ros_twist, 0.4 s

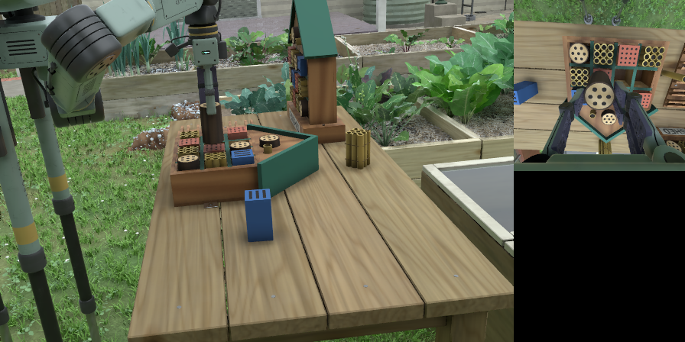R 521 -5 203, -1 0 -100, -5 100 0, 47. Base. Camera 539 -1194 505, 6 93 -37, 99 -9 -7

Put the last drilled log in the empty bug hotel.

twist: {linear: {x: 0.000, y: 0.236, z: -0.014}, angular: {x: 0.00, y: 0.01, z: -0.08}}
gripper: {position: 0.038}
cmd_vel: {linear: {x: 0.000, y: 0.000}, angular: {z: 0.000}}
